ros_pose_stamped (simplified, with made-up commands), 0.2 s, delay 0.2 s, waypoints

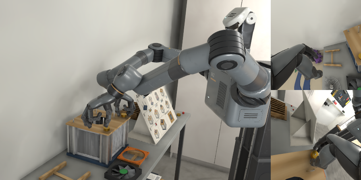R 518 -195 197, 0 1 -100, -96 -29 -1, 34, tips 17 22 123, 26 72 125, 6 72 125, -13 40 67. L 640 119 283, 0 0 -100, -100 2 0, 44, tips 17 -16 124, 26 -77 125, 6 -77 124, -13 -40 67. Base. Camera 618 1022 697, -12 -95 -29, -99 11 6
right_pose: {position: {x: 0.5181, y: -0.1954, z: 0.1973}, orientation: {x: -0.804, y: 0.594, z: 0.004, w: 0.006}}
right_gripper: {position: 0.0339}
right_thumb: {thumb_x: 0.0167, thumb_y: 0.0219, thumb_z: 0.1234}
right_index: {index_x: 0.0258, index_y: 0.0723, index_z: 0.1250}
right_middle: {middle_x: 0.0056, middle_y: 0.0722, middle_z: 0.1246}
right_ring: {ring_x: -0.0131, ring_y: 0.0398, ring_z: 0.0665}
left_pose: {position: {x: 0.6401, y: 0.1191, z: 0.2832}, orientation: {x: -0.701, y: 0.713, z: -0.001, w: 0.001}}
left_gripper: {position: 0.0444}
left_thumb: {thumb_x: 0.0170, thumb_y: -0.0163, thumb_z: 0.1237}
left_index: {index_x: 0.0263, index_y: -0.0773, index_z: 0.1246}
left_middle: {middle_x: 0.0056, middle_y: -0.0771, middle_z: 0.1242}
left_ring: {ring_x: -0.0131, ring_y: -0.0403, ring_z: 0.0668}
base: {forward: 0.0000, left: 0.0000, turn_left: 0.000}

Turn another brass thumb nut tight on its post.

right_pose: {position: {x: 0.5172, y: -0.1955, z: 0.1951}, orientation: {x: -0.921, y: 0.390, z: 0.003, w: 0.001}}
right_thumb: {thumb_x: 0.0168, thumb_y: 0.0217, thumb_z: 0.1234}
right_index: {index_x: 0.0256, index_y: 0.0716, index_z: 0.1251}
right_middle: {middle_x: 0.0056, middle_y: 0.0718, middle_z: 0.1246}
right_ring: {ring_x: -0.0132, ring_y: 0.0397, ring_z: 0.0667}
left_pose: {position: {x: 0.6395, y: 0.1187, z: 0.2835}, orientation: {x: -0.704, y: 0.710, z: -0.001, w: 0.003}}
left_gripper: {position: 0.0453}
left_thumb: {thumb_x: 0.0167, thumb_y: -0.0157, thumb_z: 0.1237}
left_index: {index_x: 0.0261, index_y: -0.0772, index_z: 0.1246}
left_ring: {ring_x: -0.0131, ring_y: -0.0403, ring_z: 0.0669}
base: {forward: 0.0001, left: 0.0000, turn_left: 0.000}
